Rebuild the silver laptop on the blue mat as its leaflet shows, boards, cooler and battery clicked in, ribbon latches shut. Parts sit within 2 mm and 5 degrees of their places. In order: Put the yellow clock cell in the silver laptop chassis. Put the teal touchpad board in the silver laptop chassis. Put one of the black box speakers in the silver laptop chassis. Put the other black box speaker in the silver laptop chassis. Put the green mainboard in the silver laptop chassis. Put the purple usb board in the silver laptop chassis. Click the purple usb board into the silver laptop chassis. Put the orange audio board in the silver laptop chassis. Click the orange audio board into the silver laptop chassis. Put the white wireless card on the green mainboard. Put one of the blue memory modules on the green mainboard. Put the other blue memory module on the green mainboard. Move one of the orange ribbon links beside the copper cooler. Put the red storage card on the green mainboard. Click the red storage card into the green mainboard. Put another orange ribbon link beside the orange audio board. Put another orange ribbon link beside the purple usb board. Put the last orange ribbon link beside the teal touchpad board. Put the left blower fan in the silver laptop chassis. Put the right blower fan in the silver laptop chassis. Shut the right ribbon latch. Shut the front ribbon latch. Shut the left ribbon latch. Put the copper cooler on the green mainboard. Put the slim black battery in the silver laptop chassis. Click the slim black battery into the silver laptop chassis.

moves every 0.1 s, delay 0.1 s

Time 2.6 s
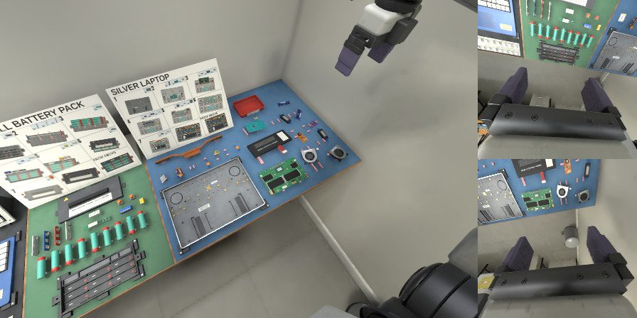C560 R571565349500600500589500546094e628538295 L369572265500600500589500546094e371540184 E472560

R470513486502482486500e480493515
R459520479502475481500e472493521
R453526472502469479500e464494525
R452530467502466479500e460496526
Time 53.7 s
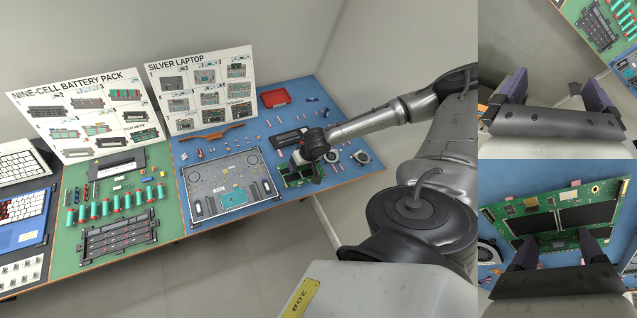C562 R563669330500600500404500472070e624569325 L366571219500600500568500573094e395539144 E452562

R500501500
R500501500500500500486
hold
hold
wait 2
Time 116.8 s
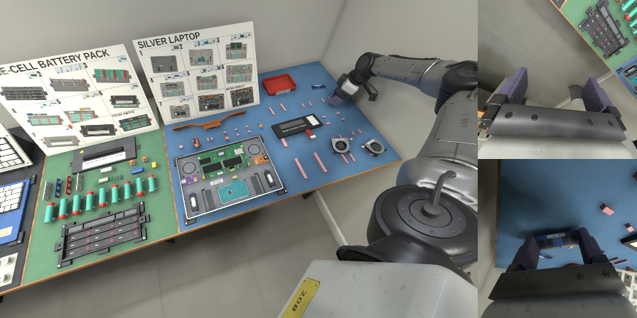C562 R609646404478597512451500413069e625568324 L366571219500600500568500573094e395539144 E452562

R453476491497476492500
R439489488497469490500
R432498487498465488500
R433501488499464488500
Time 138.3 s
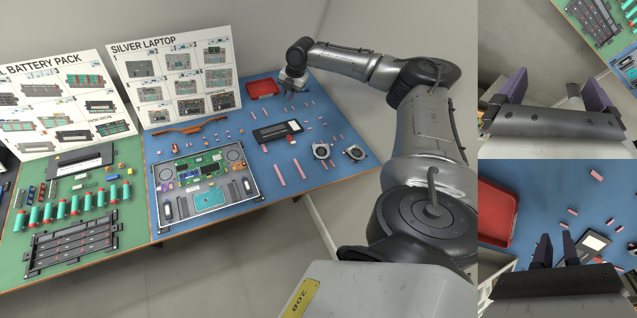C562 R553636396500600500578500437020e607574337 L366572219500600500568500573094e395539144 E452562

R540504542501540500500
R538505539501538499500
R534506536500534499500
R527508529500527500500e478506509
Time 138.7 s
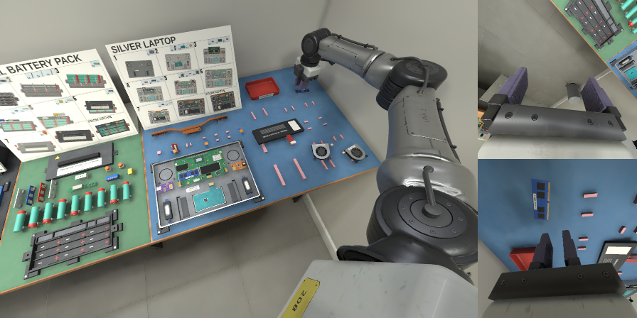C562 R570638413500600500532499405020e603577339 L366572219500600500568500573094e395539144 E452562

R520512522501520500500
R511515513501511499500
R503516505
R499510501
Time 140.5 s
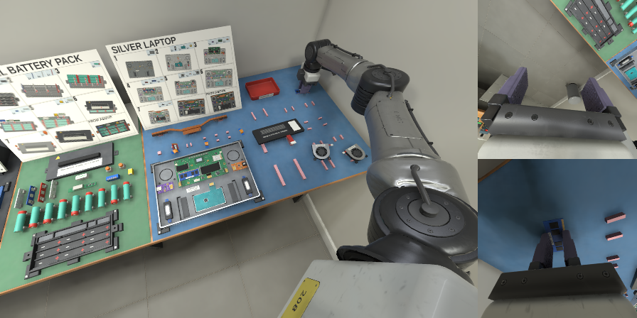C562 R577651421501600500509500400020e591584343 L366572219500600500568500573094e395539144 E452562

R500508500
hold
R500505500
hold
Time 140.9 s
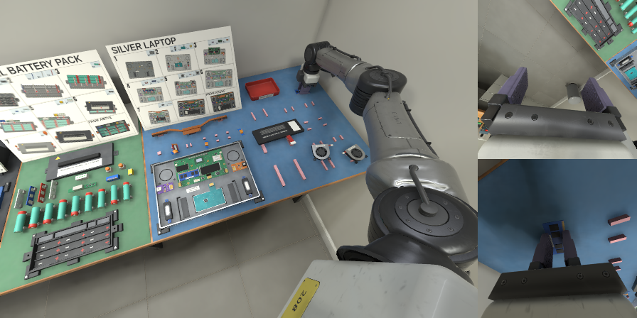C562 R577652421500600500509500400020e590585343 L366572219500600500568500573094e395539143 E452562

R500505499500500500490
hold
hold
hold
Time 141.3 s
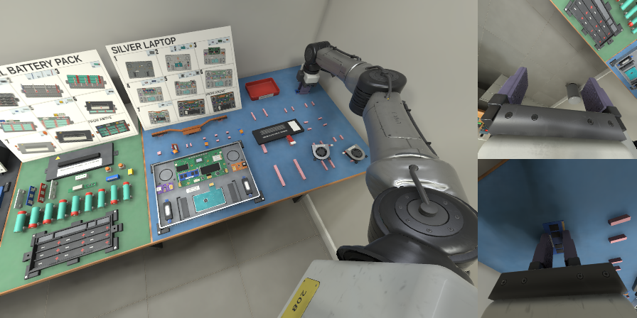C562 R577652421500600500508500400017e590585343 L366572219500600500568500573094e395539143 E452562

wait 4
R500502498
R499499498
R499495498
R500490500
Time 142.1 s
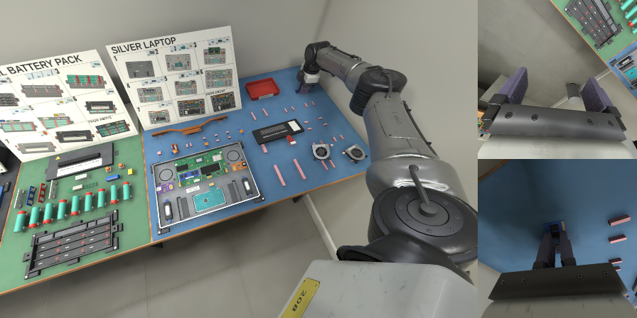C562 R577652421500600500509500400012e591585343 L366572219500600500568500573094e395539144 E452562

R501487501
R500487501
R500488499
R499489498500499500500
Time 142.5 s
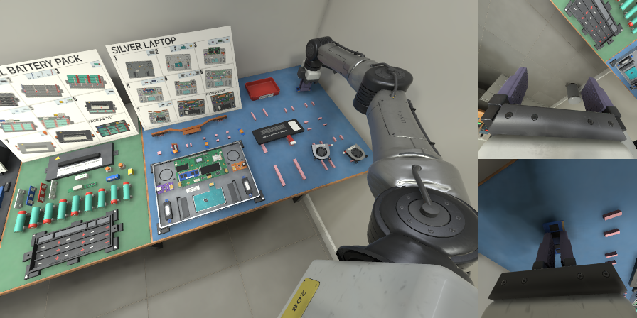C562 R577648421500600500509500400012e592583343 L366572219500600500568500573094e395539144 E452562

R495489495500495500500
R489490490500490500500
R481494481500483500500
R476498474500476500500
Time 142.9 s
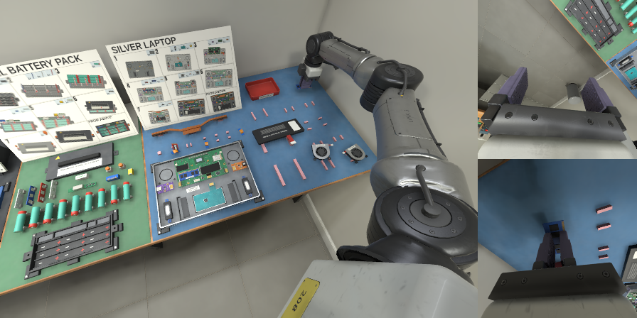C562 R575643419500600500515500401012e596581341 L366572219500600500568500573094e395539144 E452562

R473500471500473500500
R472500471500473501500
R471500472500473501500
R471500471499473500500
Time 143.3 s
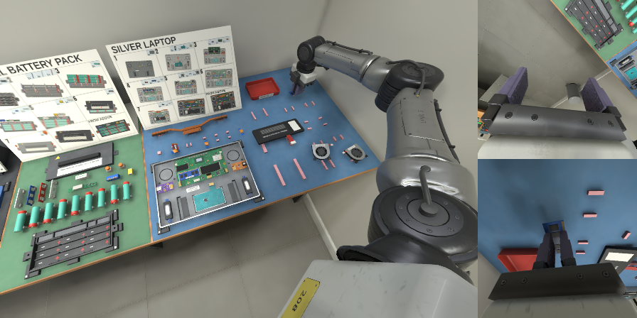C562 R564642408500600501549500413012e604578338 L366572219500600500568500573094e395539144 E452562

R471500471499473500500
R471500471500473500500e502495500
R472500472500473500500
R472499472500473500500
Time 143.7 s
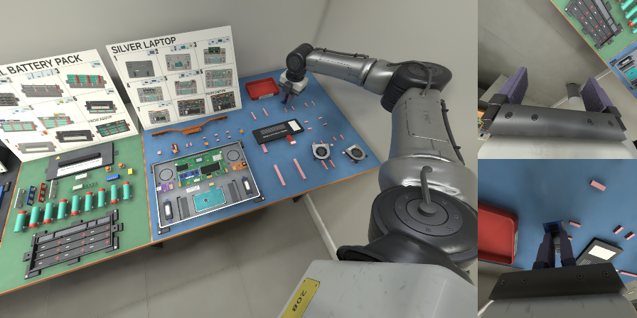C562 R552642396500600501578500438012e606577337 L366572219500600500568500573094e395539144 E452562

R472500471499473500500
R472501471499473500500
R472501471499473500500
R471500471500473501500
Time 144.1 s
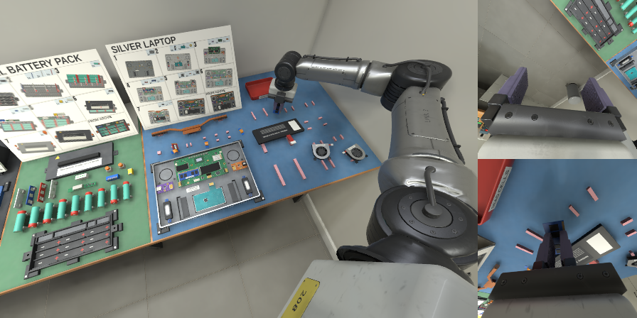C562 R541642384500600500596500472012e605577338 L366571219500600500568500573094e395539144 E452562

R471500472500473501500
R472500472500473500500
R472500472499474500500
R472500471499474500500
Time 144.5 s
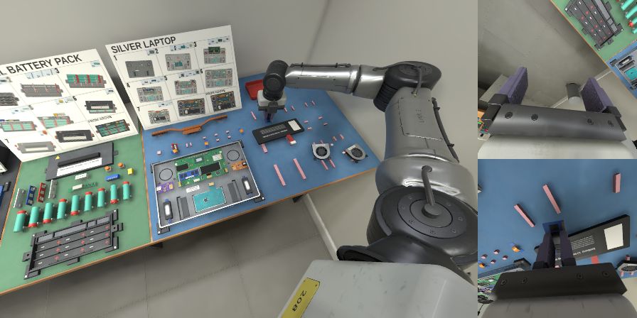C562 R529642373500600501599500511012e601578340 L366572219500600500568500573094e395539144 E452562

R472500471500473500500
R472500471500473500500e481503507
R471500471500473500500
R472500472500473500500
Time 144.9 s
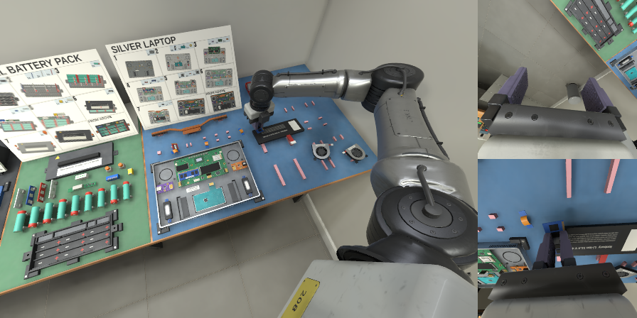C562 R517642361500600500588500547012e595581342 L366572219500600500568500573094e395539144 E452562

R472500472500473500500
R472500471499473500500
R472500471499473500500
R472500471500474500500
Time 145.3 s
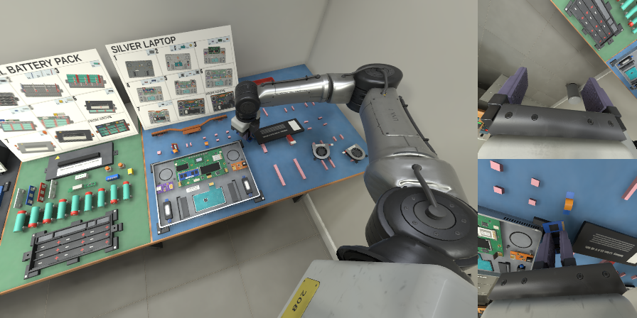C562 R505642349500600500564500577012e586583345 L366572219500600500568500573094e395539144 E452562

R472500471500474500500
R471500471500473500500
R471500472500473500500
R471500472500473500500e467504502
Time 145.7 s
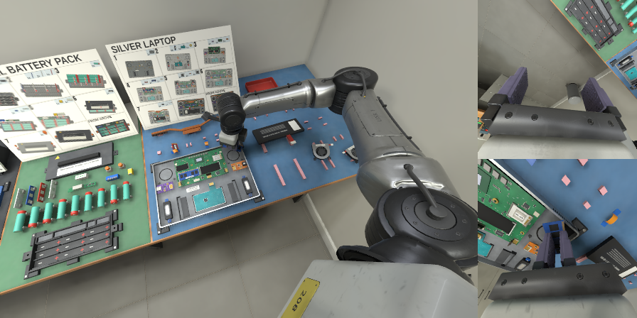C562 R493642338500600500530500595012e574587347 L366572219500600500568500573094e395539144 E452562

R472500471500473500500e466502501
R473500472500474500500
R474501473500475500500
R477502477500478500500
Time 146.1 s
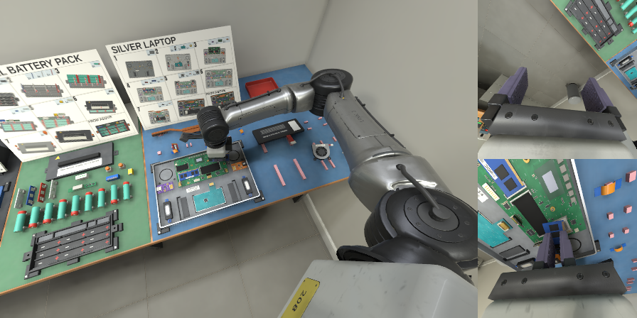C562 R481642326500600500492500600012e560589347 L366572219500600500568500573094e395539144 E452562

R485504485500486500500
R494505493500494500500
R499504498
R500503500
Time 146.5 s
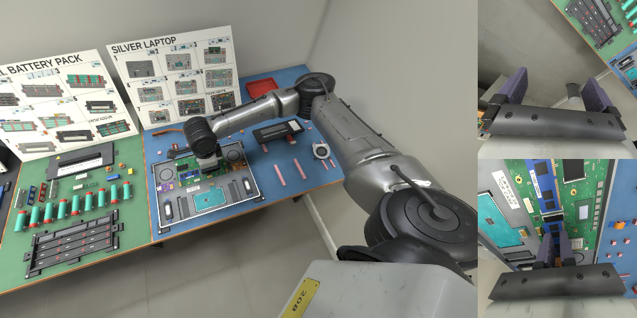C562 R475644319501600500470500596012e551590346 L366572219500600500568500573094e395539144 E452562

hold
hold
hold
hold
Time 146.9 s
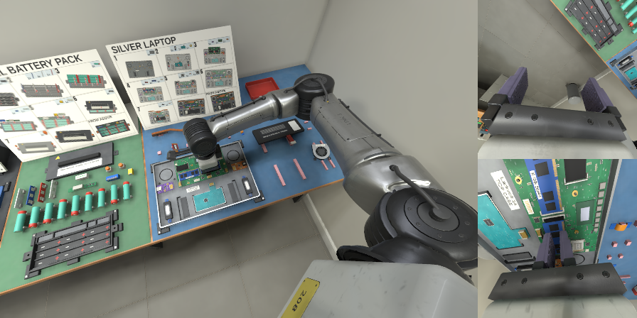C562 R475645319501600500470500595012e551591346 L366572219500600500568500573094e395539144 E452562

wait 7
R500501500
hold
R500502500
R500502500
R500504500
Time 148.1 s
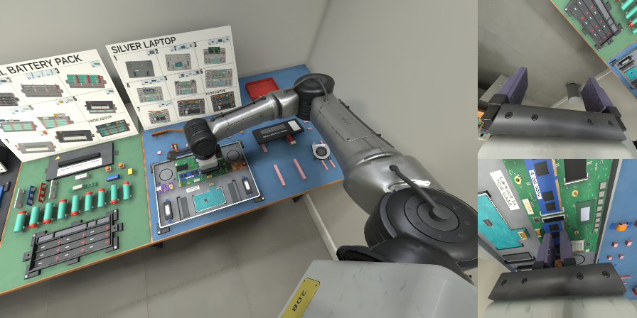C562 R475645319501600500470500596012e551591346 L366572219500600500568500573094e395539144 E452562

R500504500
R500504500
R500504501
R500504501
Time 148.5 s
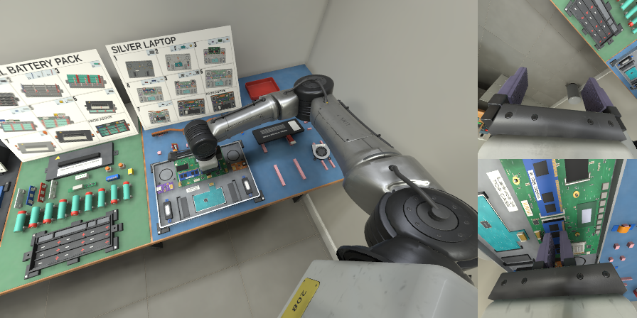C562 R475647319501600500470500595012e551592346 L366572219500600500568500573094e395539144 E452562

R500503500
hold
hold
hold
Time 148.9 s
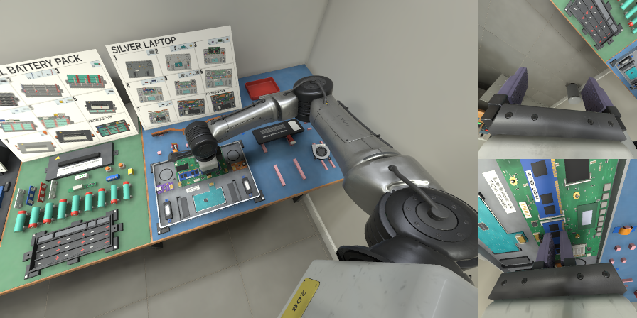C562 R475648319500600500470500595012e551592346 L366572219500600500568500573094e395539144 E452562

hold
hold
R500503500
R500505500
R500507500
R500509500
R501510500
R500510500
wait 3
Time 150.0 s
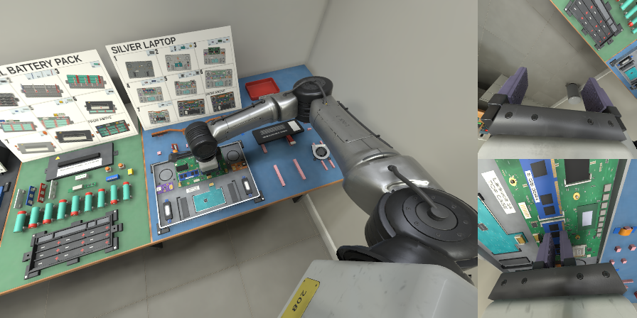C562 R474648319500600500470500595012e551593345 L366572219500600500568500573094e395539143 E452562

R501505500
R501500500
R501499500
R500499500500499500504
hold
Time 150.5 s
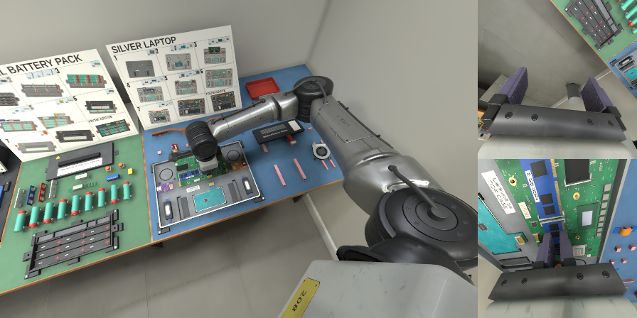C562 R475648320501600500470500595012e551593346 L366572219500600500568500573094e395539144 E452562

R500500500500500500500
hold
hold
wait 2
R500489500
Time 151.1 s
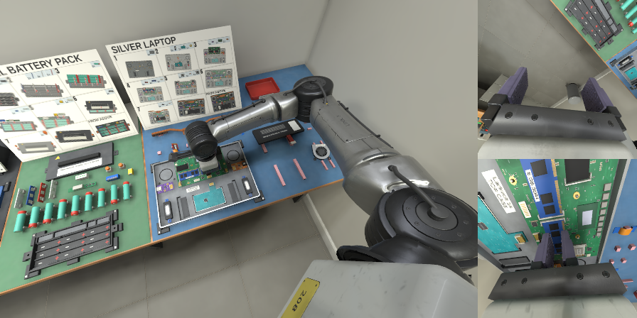C562 R475648320501600500470500595016e551593346 L366572219500600500568500573094e395539144 E452562

R497478501
R485473510500499500500
R471477519500498500514e477486500
R456484528500497500500e467488497
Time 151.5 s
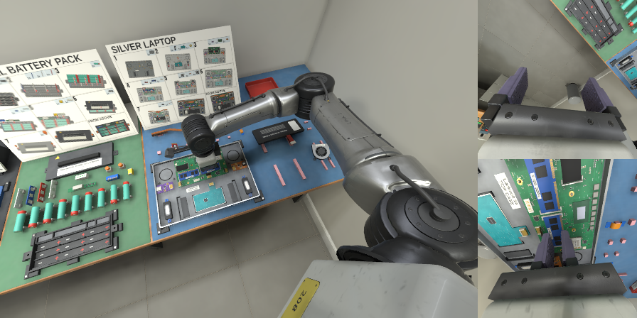C562 R473641321501600500470500595016e550590346 L366572219500600500568500573094e395539144 E452562

R448492532500497501500e460492493
R449499532500497501500
R453502530500497501500
R461505525
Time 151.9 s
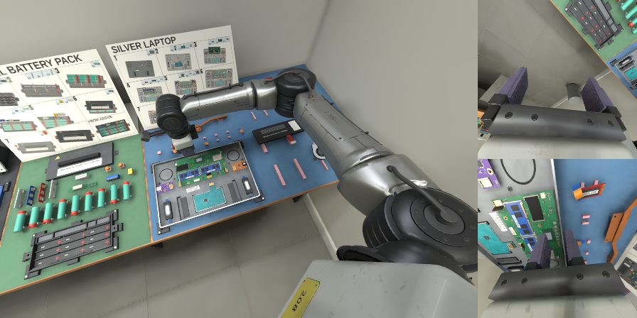C562 R454636334500600500466500594030e535586344 L366571219500600500568500573094e395539144 E452562

R469506520500498500500
R480509513
R488511508
R496509503501500501500
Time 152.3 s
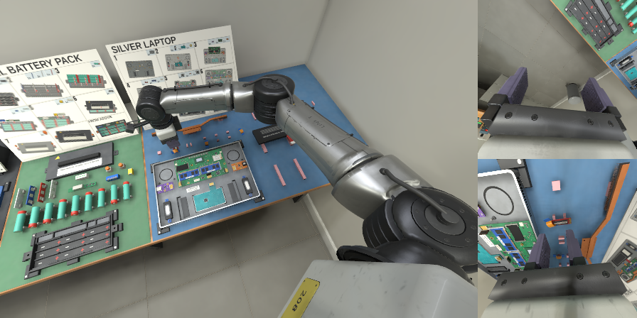C562 R441639342500600499463501593030e522586339 L366571219500600500568500573094e395539144 E452562

R499504501
hold
hold
hold
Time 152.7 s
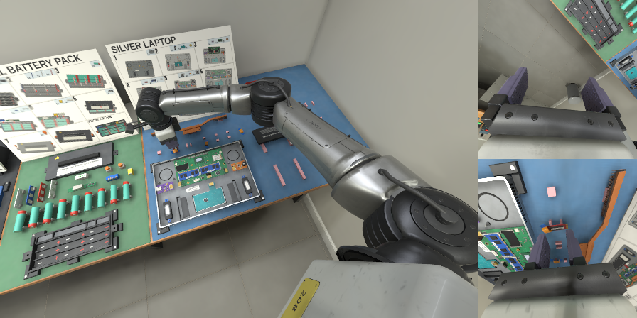C562 R439641343500600500463500593030e521587338 L366572219500600500568500573094e395539144 E452562

hold
hold
R501494499501497503492
R502490498501494507500
R504491498501491512500
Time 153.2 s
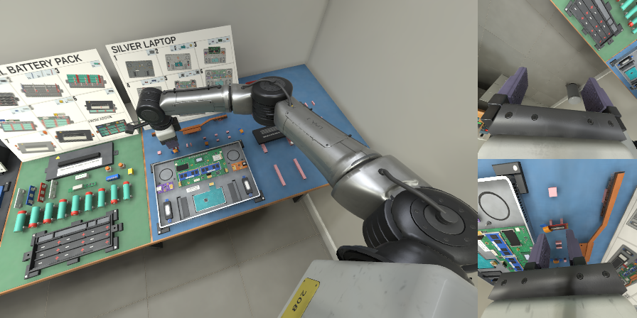C562 R439639343497600501461498592030e522587339 L366571219500600500568500573094e395539144 E452562

R505496496501488515500
R506499494500486517500
R505500494499486518500
R505502495499488515500
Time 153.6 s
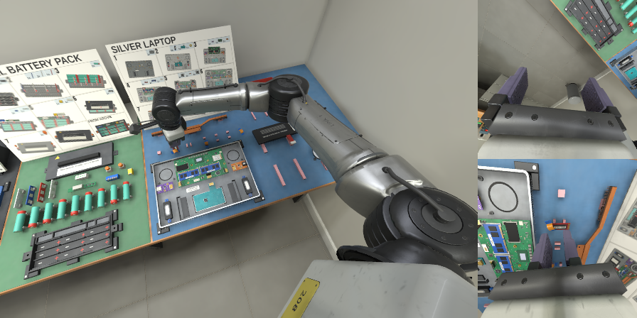C562 R441638341476597499447487584022e533589343 L366572219500600500568500573094e395539144 E452562

R504503496499490512500
R502507497498493508500e514505502
R501509498499497505500
R500507500499499502500
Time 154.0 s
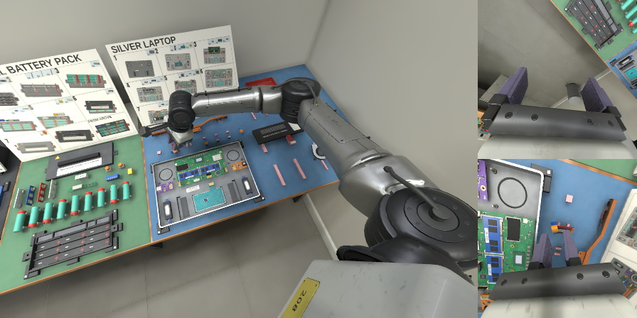C562 R443640339461592494439480577022e542592344 L366572219500600500568500573094e395539144 E452562

hold
hold
hold
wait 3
R500507499499500503500
